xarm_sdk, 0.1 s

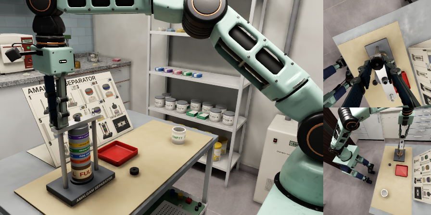R 596 267 255, 0 1 -100, 100 -4 0, 31. Base. Camera 25 579 502, 57 -75 -33, -79 -61 4
arm.set_servo_cartesian([596.3, 267.2, 254.5, -180.0, -0.5, 87.8])
arm.set_gripper_position(189)
base.move(0.0, 0.0, 0.0)

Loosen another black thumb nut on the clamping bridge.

arm.set_servo_cartesian([595.3, 267.4, 254.5, -180.5, -0.3, 117.7])
arm.set_gripper_position(155)
base.move(-0.1, -0.2, 0.0)
